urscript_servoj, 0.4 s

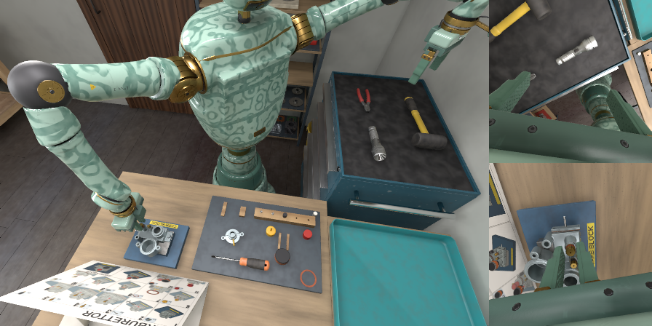R joints -14 121 -55 118 105 -14 140, 177 -542 115, -1 0 -100, -76 65 1, 18. L joints 138 54 -114 87 161 -129 77, 458 361 476, 0 0 -100, 0 -100 0, 110. Torso joints 394. Base. Camera 637 -446 867, -48 36 -80, 60 80 0
servoj([-0.2431, 2.1181, -0.9607, 2.0587, 1.8301, -0.2492, 2.4491]) # right
rq_move(213) # right
servoj([2.4132, 0.9465, -1.9975, 1.5250, 2.8019, -2.2601, 1.3487]) # left
rq_move(0) # left
set_torso([0.394])
set_base([0.000, 0.000, 0.0000])

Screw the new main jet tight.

servoj([-0.0912, 2.0749, -1.0287, 2.0658, 1.7383, -0.3602, 1.8389]) # right
servoj([2.4123, 0.9459, -1.9973, 1.5236, 2.8016, -2.2600, 1.3478]) # left
set_base([0.000, 0.000, 0.0001])
